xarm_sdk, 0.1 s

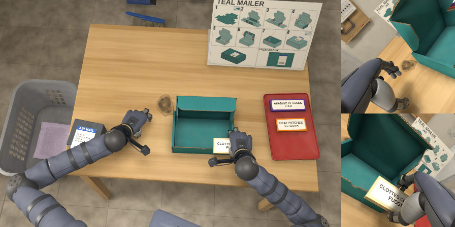R 476 -184 859, 14 0 -99, 99 1 14, 52, tips 15 12 125, 24 80 125, 6 80 125, -10 42 56, -22 41 51. L 535 148 857, 16 -7 -98, -90 41 -17, 55, tips 15 -12 124, 24 -81 125, 6 -82 125, -10 -40 66, -22 -39 60. Base. Camera 55 11 2124, 39 3 -92, 5 -100 -1
right.set_servo_cartesian([475.8, -184.4, 859.1, 171.9, 0.0, 90.4])
right.set_gripper_position(464)
right.move_thumb(14.9, 12.5, 124.7)
right.move_index(23.9, 79.8, 125.2)
right.move_middle(6.2, 80.0, 125.2)
right.move_ring(-9.9, 42.3, 56.0)
right.move_little(-21.8, 41.3, 50.9)
left.set_servo_cartesian([535.5, 148.3, 857.1, -170.0, 0.1, -114.4])
left.set_gripper_position(485)
left.move_thumb(15.2, -12.0, 124.3)
left.move_index(23.6, -81.3, 125.2)
left.move_middle(6.1, -82.2, 125.1)
left.move_ring(-10.3, -39.8, 65.8)
left.move_little(-21.6, -38.9, 59.7)
base.move(0.0, 0.0, 0.0)

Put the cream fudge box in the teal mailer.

right.set_servo_cartesian([477.7, -158.1, 859.1, 172.0, -0.1, 90.5])
right.set_gripper_position(337)
right.move_thumb(15.5, 24.3, 123.6)
right.move_index(23.2, 74.0, 125.3)
right.move_middle(6.0, 74.0, 124.2)
right.move_ring(-9.9, 43.3, 55.6)
right.move_little(-21.2, 40.8, 51.2)
left.set_servo_cartesian([535.2, 148.4, 857.1, -170.0, 0.1, -114.4])
left.set_gripper_position(480)
left.move_thumb(15.4, -12.8, 124.0)
left.move_index(23.6, -81.2, 125.2)
left.move_ring(-10.4, -39.8, 65.8)
left.move_little(-21.3, -38.9, 59.8)
base.move(0.1, 0.0, 0.0)
